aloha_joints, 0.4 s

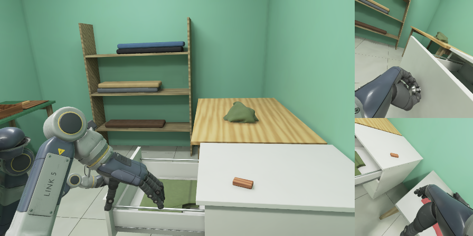R joints 35 95 -40 92 63 -116 41, 503 -191 393, 0 0 -100, 100 0 0, 96, tips 15 -12 123, 21 106 124, 4 106 125, -13 107 122, -28 104 102. L joints 44 -14 0 117 31 -43 38, 436 393 74, 82 -28 -50, -32 -95 0, 18, tips 17 -32 123, 21 -62 124, 4 -68 126, -12 -60 122, -28 -61 109. Torso joints 345. Base. Camera 521 -678 747, 18 94 -30, 98 -20 -4
[0.777, -0.242, -0.005, 2.040, 0.535, -0.742, 0.662, 0.19, 0.017, -0.032, 0.123, 0.021, -0.062, 0.124, 0.004, -0.068, 0.126, -0.012, -0.060, 0.122, -0.028, -0.061, 0.109, 0.614, 1.660, -0.702, 1.609, 1.107, -2.018, 0.712, 1.00, 0.015, -0.012, 0.123, 0.021, 0.106, 0.124, 0.004, 0.106, 0.125, -0.013, 0.107, 0.122, -0.028, 0.104, 0.102, 0.345, 0.000, 0.000, 0.000]

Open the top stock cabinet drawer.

[0.786, -0.266, 0.041, 2.060, 0.602, -0.761, 0.601, 0.04, 0.018, -0.057, 0.113, 0.020, -0.047, 0.119, 0.004, -0.057, 0.122, -0.012, -0.061, 0.122, -0.027, -0.062, 0.109, 0.614, 1.660, -0.701, 1.610, 1.108, -2.019, 0.712, 1.00, 0.015, -0.012, 0.123, 0.021, 0.106, 0.124, 0.004, 0.106, 0.125, -0.013, 0.107, 0.122, -0.028, 0.104, 0.102, 0.346, 0.000, 0.000, 0.000]
